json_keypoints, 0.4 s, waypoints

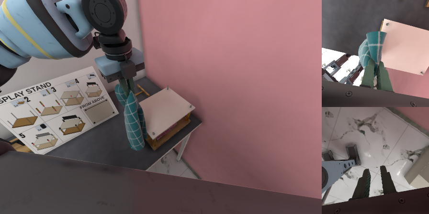R 64 -316 502, 0 -1 -100, -1 -100 1, 22. L 407 152 1132, -3 0 -100, 74 -67 -2, 8. Base. Head 8 50. Camera 145 11 1388, 64 9 -77, 14 -99 0
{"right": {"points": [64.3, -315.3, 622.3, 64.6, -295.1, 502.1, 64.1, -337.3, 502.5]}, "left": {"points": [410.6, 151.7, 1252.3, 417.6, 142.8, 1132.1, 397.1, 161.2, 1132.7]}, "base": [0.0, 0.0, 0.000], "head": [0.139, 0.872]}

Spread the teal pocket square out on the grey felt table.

{"right": {"points": [64.8, -314.8, 622.4, 65.1, -294.6, 502.3, 64.6, -336.8, 502.6]}, "left": {"points": [467.7, 96.2, 1196.5, 471.8, 92.2, 1076.0, 454.4, 108.8, 1077.3]}, "base": [0.0, -0.2, -0.001], "head": [0.131, 0.854]}
